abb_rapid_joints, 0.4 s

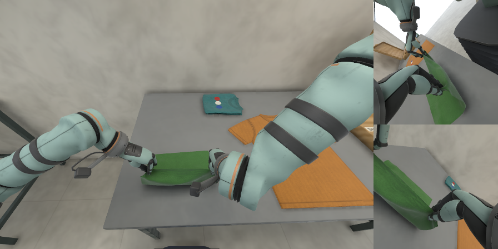R joints 136 42 -121 144 75 -76 162, 373 -76 108, 0 0 -100, 100 1 0, 0, tips 12 34 106, 18 42 105, 3 41 105. L joints 47 58 -28 131 116 -92 9, 373 123 108, 0 0 -100, -4 100 0, 0, tips 11 -37 105, 19 -46 106, 3 -41 105. Torso joints 189. Base. Head 0 35. Camera 182 3 508, 69 0 -72, 0 -100 0
T_ROB_R: MoveAbsJ [136.5,41.9,-121.5,144.4,74.8,-76.4,161.7], vmax, fine, tool0;
T_ROB_R: g_MoveTo 0.0;
T_ROB_R: Set_thumb [12.3,34.3,105.7];
T_ROB_R: Set_index [18.0,41.8,105.4];
T_ROB_R: Set_middle [2.6,40.9,105.4];
T_ROB_L: MoveAbsJ [47.4,57.7,-28.3,130.8,116.1,-91.8,9.1], vmax, fine, tool0;
T_ROB_L: g_MoveTo 0.0;
T_ROB_L: Set_thumb [10.8,-37.2,105.1];
T_ROB_L: Set_index [18.8,-45.5,106.4];
T_ROB_L: Set_middle [3.0,-40.7,104.6];
Set_torso [189.3];
Set_base [0.0,0.0,0.0];
Set_head [0.0,35.1];

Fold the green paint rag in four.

T_ROB_R: MoveAbsJ [138.2,41.6,-122.5,144.1,75.3,-74.3,160.8], vmax, fine, tool0;
T_ROB_R: Set_thumb [13.9,50.5,100.1];
T_ROB_R: Set_index [16.5,30.6,100.4];
T_ROB_R: Set_middle [4.1,37.4,103.7];
T_ROB_L: MoveAbsJ [47.3,57.9,-28.1,130.9,116.3,-91.7,9.1], vmax, fine, tool0;
T_ROB_L: Set_thumb [13.9,-52.3,100.0];
T_ROB_L: Set_index [16.6,-33.1,101.8];
T_ROB_L: Set_middle [3.6,-38.6,103.5];
Set_base [-0.2,0.1,0.0];
Set_head [0.2,35.1];
